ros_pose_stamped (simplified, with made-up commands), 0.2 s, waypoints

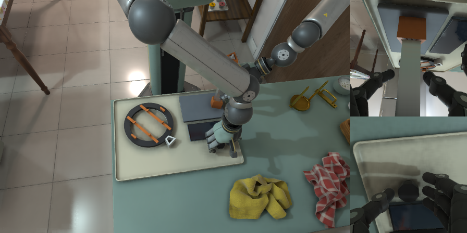R 574 10 32, 0 0 -100, -14 -99 0, 43, tips 0 -31 145, 23 30 147, 0 29 147, -23 29 147. L 402 61 123, -10 -73 -68, 99 -13 -1, 44, tips 0 32 145, 23 -100 132, 0 -30 146, -23 -100 132. Base. Camera 827 -274 806, -46 17 -87, 28 96 4
right_pose: {position: {x: 0.5741, y: 0.0096, z: 0.0318}, orientation: {x: -0.998, y: 0.069, z: 0.000, w: 0.001}}
right_gripper: {position: 0.0428}
right_thumb: {thumb_x: 0.0000, thumb_y: -0.0313, thumb_z: 0.1447}
right_index: {index_x: 0.0230, index_y: 0.0299, index_z: 0.1470}
right_middle: {middle_x: 0.0000, middle_y: 0.0292, middle_z: 0.1467}
right_ring: {ring_x: -0.0230, ring_y: 0.0294, ring_z: 0.1468}
left_pose: {position: {x: 0.4018, y: 0.0610, z: 0.1234}, orientation: {x: 0.687, y: 0.605, z: -0.304, w: 0.264}}
left_gripper: {position: 0.0440}
left_thumb: {thumb_x: 0.0000, thumb_y: 0.0321, thumb_z: 0.1448}
left_index: {index_x: 0.0230, index_y: -0.0999, index_z: 0.1316}
left_middle: {middle_x: 0.0000, middle_y: -0.0296, middle_z: 0.1464}
left_ring: {ring_x: -0.0230, ring_y: -0.0998, ring_z: 0.1316}
base: {forward: 0.0000, left: 0.0000, turn_left: 0.000}

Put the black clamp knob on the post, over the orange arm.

right_pose: {position: {x: 0.5747, y: 0.0093, z: 0.0316}, orientation: {x: -0.998, y: 0.069, z: 0.001, w: 0.001}}
right_gripper: {position: 0.0361}
right_thumb: {thumb_x: 0.0000, thumb_y: -0.0263, thumb_z: 0.1447}
right_index: {index_x: 0.0230, index_y: 0.0239, index_z: 0.1470}
right_middle: {middle_x: 0.0000, middle_y: 0.0242, middle_z: 0.1468}
right_ring: {ring_x: -0.0230, ring_y: 0.0244, ring_z: 0.1468}
left_pose: {position: {x: 0.4023, y: 0.0610, z: 0.1234}, orientation: {x: 0.687, y: 0.605, z: -0.304, w: 0.263}}
left_gripper: {position: 0.0373}
left_thumb: {thumb_x: 0.0000, thumb_y: 0.0271, thumb_z: 0.1448}
left_index: {index_x: 0.0230, index_y: -0.1033, index_z: 0.1282}
left_middle: {middle_x: 0.0000, middle_y: -0.0246, middle_z: 0.1464}
left_ring: {ring_x: -0.0230, ring_y: -0.1032, ring_z: 0.1282}
base: {forward: -0.0001, left: 0.0000, turn_left: 0.000}
